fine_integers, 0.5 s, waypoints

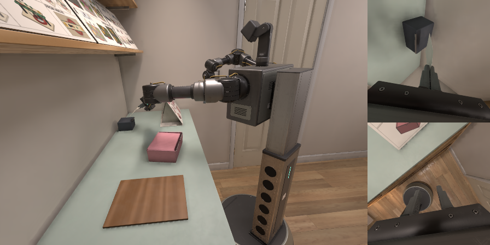R 538 -84 181, 9 9 -99, 53 -85 -4, 40. L 791 375 191, 86 29 -43, 31 39 87, 0. Base. Camera -411 919 552, 72 -58 -37, -64 -77 -5
53783,-8412,18150,-29524,-8381,-1659,3985,79118,37526,19073,10138,19200,9902,22,0,0,0

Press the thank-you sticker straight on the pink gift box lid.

53740,-8366,18182,-29533,-8384,-1675,3985,66140,35328,18963,11138,18350,9211,41,-1,0,-1
